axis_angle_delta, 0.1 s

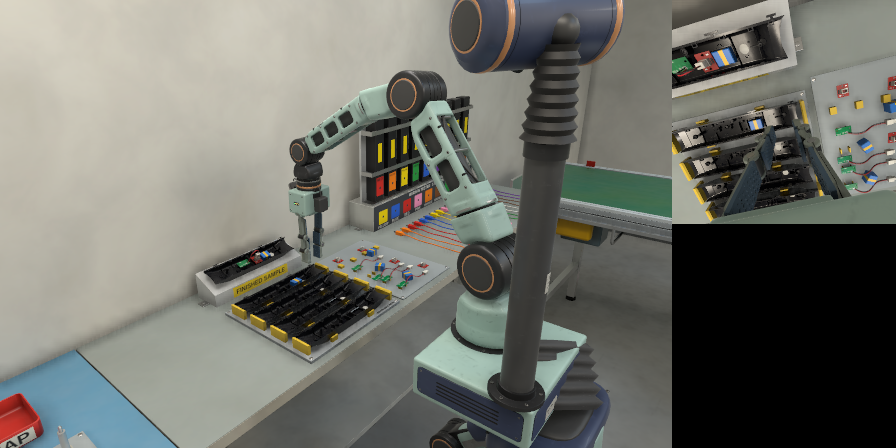R 558 -39 890, 1 1 -100, 2 -100 -1, 32. Base. Camera -306 800 1448, 63 -68 -37, -74 -67 -3

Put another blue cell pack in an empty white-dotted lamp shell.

position: -0.7 -5.1 0.0; rotation: -0.06 -0.04 1.00 0.9; gripper: 4.0
base: 0.0 0.0 0.0
